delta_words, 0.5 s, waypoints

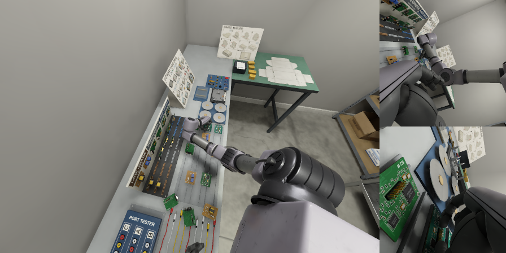R 136 793 508, 56 82 -11, 36 -12 93, 10, tips 15 27 108, 22 62 109, 5 44 67, -11 40 58, -27 38 54. L 51 570 -166, 92 -22 32, 28 -19 -94, 96, tips 15 12 123, 26 -105 124, 5 -106 125, -16 -106 122, -40 -102 103. Base. Head -57 57. Camera 805, 0 84 54, 100 0 0

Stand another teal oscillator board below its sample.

R left 43 up 38 away 10 tipaway 6 ccw 1 tipleft 20 close 10t502511496i499490495m500501496r500503497l500502497 L right 0t500500500 B500500500
